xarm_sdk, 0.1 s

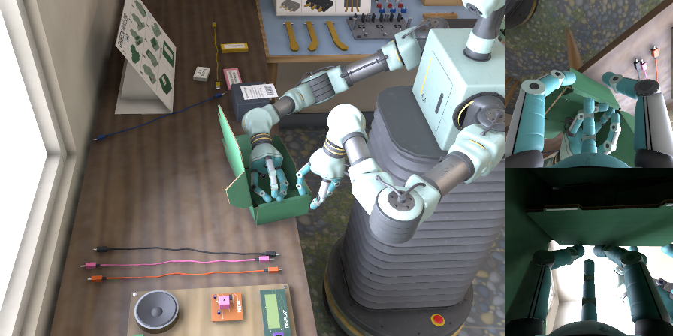R 541 177 894, -13 95 -28, -87 3 50, 16, tips 0 -15 146, 14 8 147, -14 8 147. L 437 192 902, 24 10 -97, 10 99 13, 44, tips 0 30 146, 26 -15 146, -26 -15 147. Base. Camera 692 1113 1892, -7 -72 -69, -100 7 3
right.set_servo_cartesian([540.7, 177.1, 894.2, 119.6, 55.3, -147.2])
right.set_gripper_position(94)
right.move_thumb(0.0, -15.5, 146.0)
right.move_index(13.9, 8.2, 146.6)
right.move_middle(-13.8, 8.1, 146.5)
left.set_servo_cartesian([437.3, 192.2, 902.1, 172.6, 13.1, 172.8])
left.set_gripper_position(264)
left.move_thumb(0.0, 30.1, 146.5)
left.move_index(26.3, -14.7, 146.4)
left.move_middle(-25.9, -14.9, 146.8)
base.move(0.0, 0.0, 0.0)

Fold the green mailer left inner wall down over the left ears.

right.set_servo_cartesian([539.6, 173.3, 924.3, 120.0, 55.1, -146.9])
right.set_gripper_position(364)
right.move_thumb(0.0, -40.8, 145.5)
right.move_index(42.3, 19.1, 145.6)
right.move_middle(-32.7, 18.9, 146.5)
left.set_servo_cartesian([437.5, 192.4, 901.8, 172.6, 12.9, 172.8])
left.set_gripper_position(460)
left.move_thumb(0.0, 47.3, 146.5)
left.move_index(40.8, -24.0, 146.4)
left.move_middle(-41.4, -24.1, 146.9)
base.move(0.0, -0.1, 0.0)
